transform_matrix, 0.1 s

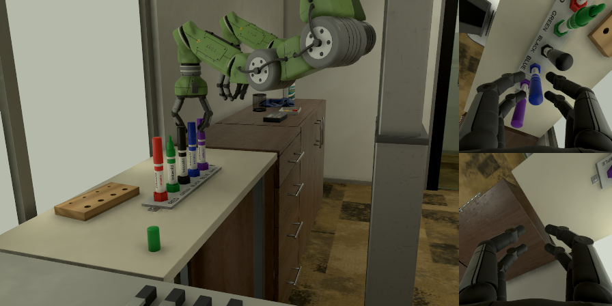R 442 -352 204, 0 0 -100, 50 87 0, 31, tips 19 -24 147, 18 24 146, -18 23 147, -18 -23 146. L 444 19 160, 1 1 -100, 86 50 1, 32, tips 19 24 147, 18 -25 147, -18 -24 146, -18 24 146. Base. Camera -64 1125 398, 32 -91 -25, -94 -33 -2
right matrix: -0.867 0.498 0.000 0.442 0.498 0.867 -0.004 -0.352 -0.002 -0.004 -1.000 0.204; gripper: 0.031; thumb: 0.019 -0.024 0.147; index: 0.018 0.024 0.146; middle: -0.018 0.023 0.147; ring: -0.018 -0.023 0.146
left matrix: -0.503 0.864 0.013 0.444 0.865 0.503 0.007 0.019 -0.001 0.014 -1.000 0.160; gripper: 0.032; thumb: 0.019 0.024 0.147; index: 0.018 -0.025 0.147; middle: -0.018 -0.024 0.146; ring: -0.018 0.024 0.146
base: 0.000 0.000 0.000

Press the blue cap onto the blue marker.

right matrix: -0.867 0.498 0.000 0.442 0.498 0.867 -0.005 -0.352 -0.002 -0.005 -1.000 0.204; thumb: 0.019 -0.023 0.146; index: 0.018 0.024 0.147; ring: -0.018 -0.023 0.147
left matrix: -0.503 0.865 0.002 0.450 0.865 0.503 0.000 0.011 0.000 0.002 -1.000 0.146
